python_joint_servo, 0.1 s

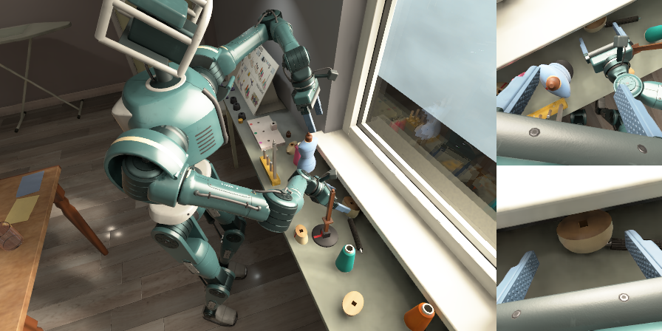R joints 68 -4 -119 71 -164 52 92, 523 108 75, 71 24 -66, 43 -89 13, 104. L joints 110 57 -98 129 -94 81 63, 408 188 370, 34 -6 -94, -18 -98 0, 90. Torso joints 486. Base. Camera 391 -597 941, -20 68 -71, 98 20 -8
right.servo_j([1.181, -0.068, -2.077, 1.232, -2.868, 0.916, 1.600])
right.gripper.move(0.104)
left.servo_j([1.912, 0.998, -1.708, 2.260, -1.642, 1.409, 1.098])
left.gripper.move(0.090)
torso.move(0.486)
base.move(0.000, 0.000, 0.000)

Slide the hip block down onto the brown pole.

right.servo_j([1.179, -0.076, -2.087, 1.205, -2.869, 0.895, 1.602])
left.servo_j([1.913, 0.998, -1.708, 2.259, -1.641, 1.410, 1.098])
